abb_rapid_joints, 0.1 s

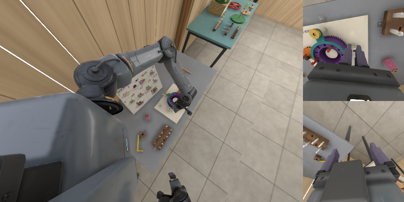R joints -29 7 -12 132 1 -103 13, 253 -197 220, 0 0 -100, 0 -100 0, 94. L joints 72 41 -117 91 -51 -14 -108, 421 264 127, 1 1 -100, -91 -40 -1, 14. Torso joints 666. Base. Head 80 68. Camera 170 56 954, 6 37 -93, 98 -17 0
T_ROB_R: MoveAbsJ [-28.7,7.0,-12.0,132.4,1.3,-102.9,12.5], vmax, fine, tool0;
T_ROB_R: g_MoveTo 94.0;
T_ROB_L: MoveAbsJ [72.4,41.0,-117.4,91.0,-51.1,-14.3,-107.7], vmax, fine, tool0;
T_ROB_L: g_MoveTo 14.4;
Set_torso [666.2];
Set_base [0.0,0.0,0.0];
Set_head [80.0,68.1];

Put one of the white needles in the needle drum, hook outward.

T_ROB_L: MoveAbsJ [68.9,39.0,-115.3,97.4,-53.2,-21.2,-93.2], vmax, fine, tool0;
T_ROB_L: g_MoveTo 15.9;
Set_base [-0.1,0.1,0.0];
